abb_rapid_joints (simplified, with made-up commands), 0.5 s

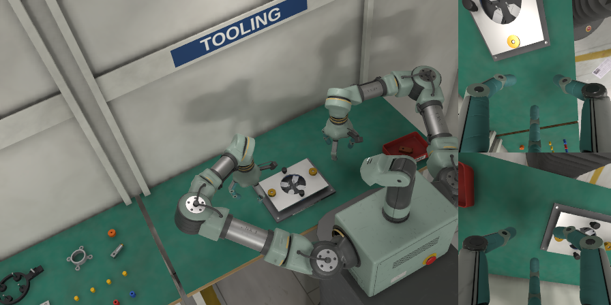R joints 102 31 -88 111 -116 114 151, 439 -110 160, 0 0 -100, 31 95 0, 70, tips 0 -43 147, 37 21 146, -37 21 147. L joints 122 47 -116 114 -101 96 -134, 441 240 160, 0 0 -100, -97 -25 0, 69, tips 0 43 146, 37 -21 146, -37 -21 147. Torso joints 283. Base. Camera -482 547 1535, 62 -18 -76, -45 -88 -16
T_ROB_R: MoveAbsJ [101.8,31.2,-88.2,111.5,-115.7,114.4,150.9], v10, fine, tool0;
T_ROB_R: g_MoveTo 69.6;
T_ROB_R: Set_thumb [0.0,-42.7,146.5];
T_ROB_R: Set_index [37.3,21.3,146.4];
T_ROB_R: Set_middle [-37.1,21.2,146.7];
T_ROB_L: MoveAbsJ [121.7,46.9,-116.1,114.2,-100.6,95.8,-134.0], v10, fine, tool0;
T_ROB_L: g_MoveTo 69.2;
T_ROB_L: Set_thumb [0.0,42.8,146.4];
T_ROB_L: Set_index [36.6,-21.3,146.2];
T_ROB_L: Set_middle [-37.0,-21.2,146.8];
Set_torso [282.6];
Set_base [0.0,0.0,0.0];

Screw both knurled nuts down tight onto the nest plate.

Stop;
